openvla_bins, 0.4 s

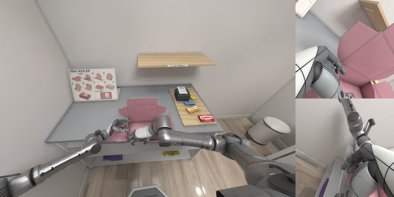R -53 281 623, -14 73 67, -99 -12 -8, 56, tips 13 15 134, 25 87 135, 6 87 135, -11 88 131. L -135 188 692, 99 6 14, 7 62 -78, 30, tips 13 -18 134, 16 -82 135, 7 -47 80, -11 -43 71. Base. Head -7 42. Camera 681, 0 -74 -67

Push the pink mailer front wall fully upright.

128 128 128 128 128 128 140 128 128 128 128 128 128 128 128 128 128 128 128 127 129 128 132 128 129 77 128 128 128 128 127 128 128 128 128 128 128 128 128 128 128 128 128
